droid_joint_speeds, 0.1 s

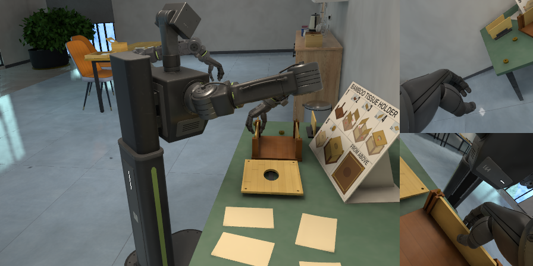R joints 110 44 -119 114 138 -74 -97, 343 -132 80, -4 -2 -100, -87 49 3, 19, tips 13 24 105, 18 55 105, 4 55 105, -11 55 102, -24 57 92. L joints -25 99 42 121 96 -64 16, 448 309 205, 0 -1 -100, -92 39 0, 20, tips 12 -23 104, 18 -55 106, 3 -56 106, -11 -56 102, -23 -58 92. Torso joints 596. Base. Camera -497 -1117 592, 47 80 -37, 85 -52 -6

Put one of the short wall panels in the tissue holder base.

[0.23, 0.09, -0.02, -0.13, 0.21, 0.04, 0.28, 0.76, 0.000, 0.000, 0.000, 0.000, 0.000, 0.000, 0.000, 0.000, 0.000, 0.000, 0.000, 0.000, 0.000, 0.000, 0.000, 0.00, 0.01, 0.00, -0.01, 0.01, 0.00, 0.00, 0.75, 0.000, 0.000, 0.000, 0.000, 0.000, 0.000, 0.000, 0.000, 0.000, 0.000, 0.000, 0.000, 0.000, 0.000, 0.000, -0.004, 0.000, 0.000, 0.00]
